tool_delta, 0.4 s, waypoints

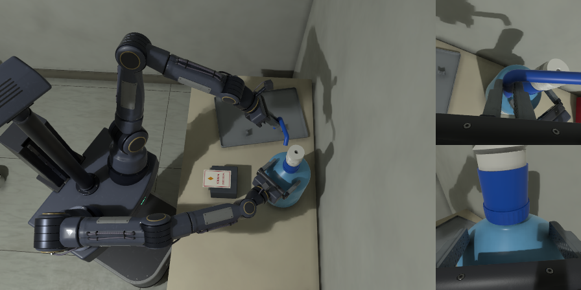R 228 1330 516, 71 20 67, 69 0 -73, 110. L 178 1155 633, 68 73 -12, 13 -27 -95, 14. Base. Camera 1565, -2 90 43, 100 2 0

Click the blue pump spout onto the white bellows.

R500500500500500500500 L533562497492516531486 B500500499
